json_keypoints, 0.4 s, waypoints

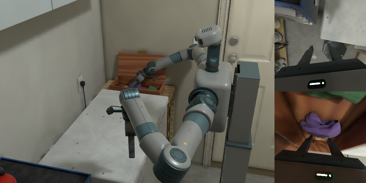R 694 -605 824, 71 0 -71, 0 100 0, 66. L 342 422 1043, 0 0 -100, 33 -94 0, 63. Base. Camera 5 1402 1854, 27 -85 -45, -96 -29 -2
{"right": {"points": [609.4, -605.2, 908.4, 694.1, -648.4, 823.4, 694.4, -562.2, 823.6]}, "left": {"points": [342.2, 422.5, 1163.4, 355.7, 383.1, 1043.5, 328.5, 461.3, 1043.3]}, "base": [0.0, 0.0, 0.000]}

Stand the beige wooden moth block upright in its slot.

{"right": {"points": [607.4, -604.9, 893.7, 691.9, -648.2, 808.5, 692.2, -562.0, 808.7]}, "left": {"points": [342.1, 422.6, 1163.3, 355.8, 383.1, 1043.4, 328.6, 461.3, 1043.2]}, "base": [-0.1, 0.1, 0.000]}
